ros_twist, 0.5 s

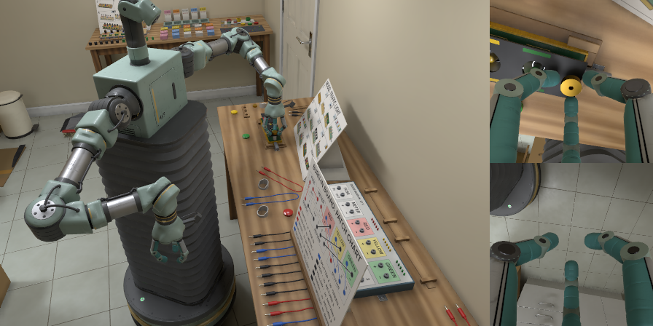R 302 -384 108, -2 -2 -100, 29 -96 1, 35, tips 0 -25 147, 22 13 147, -22 13 147. L 347 446 73, 0 0 -100, 97 -24 0, 31, tips 0 23 147, 21 -12 146, -20 -12 146. Base. Camera 838 -1031 1016, -33 74 -58, 93 37 -4

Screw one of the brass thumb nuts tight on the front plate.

right_twist: {linear: {x: 0.000, y: 0.000, z: 0.000}, angular: {x: 0.00, y: 0.00, z: 0.00}}
right_gripper: {position: 0.035}
right_thumb: {thumb_x: 0.000, thumb_y: 0.000, thumb_z: 0.000}
right_index: {index_x: 0.000, index_y: 0.000, index_z: 0.000}
right_middle: {middle_x: 0.000, middle_y: 0.000, middle_z: 0.000}
left_twist: {linear: {x: -0.002, y: 0.000, z: -0.002}, angular: {x: 0.00, y: 0.00, z: 2.20}}
left_gripper: {position: 0.031}
left_thumb: {thumb_x: 0.000, thumb_y: 0.000, thumb_z: 0.000}
left_index: {index_x: 0.000, index_y: 0.000, index_z: 0.000}
left_middle: {middle_x: 0.000, middle_y: 0.000, middle_z: 0.000}
cmd_vel: {linear: {x: 0.000, y: 0.000}, angular: {z: 0.000}}
